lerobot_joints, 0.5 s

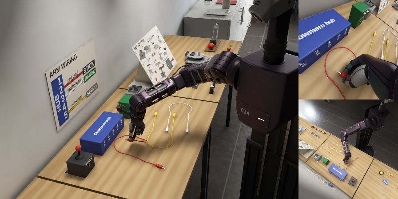R joints -37 54 26 97 46 -78 141, 255 -526 63, 48 13 -87, -70 -54 -47, 8, tips 12 30 104, 20 50 105, 6 51 105, -8 36 47, -18 35 43. Torso joints 771. Base. Camera 971 540 1003, -53 -68 -50, -78 63 -4
{"j1.pos": -37.3, "j2.pos": 54.1, "j3.pos": 25.9, "j4.pos": 96.8, "j5.pos": 46.3, "j6.pos": -78.3, "j7.pos": 141.3, "grip.pos": 10, "thumb_x.pos": 12.0, "thumb_y.pos": 29.5, "thumb_z.pos": 104.4, "index_x.pos": 20.2, "index_y.pos": 49.7, "index_z.pos": 105.0, "middle_x.pos": 5.5, "middle_y.pos": 50.9, "middle_z.pos": 104.8, "ring_x.pos": -8.1, "ring_y.pos": 36.0, "ring_z.pos": 46.6, "little_x.pos": -18.3, "little_y.pos": 34.7, "little_z.pos": 42.7, "t1.pos": 771.3, "forward.pos": 0.0, "left.pos": 0.0, "turn_left.pos": 0.0}

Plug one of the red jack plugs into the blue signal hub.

{"j1.pos": -30.6, "j2.pos": 60.3, "j3.pos": 16.1, "j4.pos": 84.3, "j5.pos": 53.4, "j6.pos": -70.8, "j7.pos": 147.6, "grip.pos": 0, "thumb_x.pos": 14.5, "thumb_y.pos": 43.6, "thumb_z.pos": 99.4, "index_x.pos": 18.8, "index_y.pos": 42.4, "index_z.pos": 102.4, "middle_x.pos": 5.3, "middle_y.pos": 43.9, "middle_z.pos": 101.7, "ring_x.pos": -8.2, "ring_y.pos": 35.4, "ring_z.pos": 47.0, "little_x.pos": -18.0, "little_y.pos": 34.8, "little_z.pos": 42.8, "t1.pos": 770.6, "forward.pos": 0.0, "left.pos": 0.0, "turn_left.pos": 0.0}
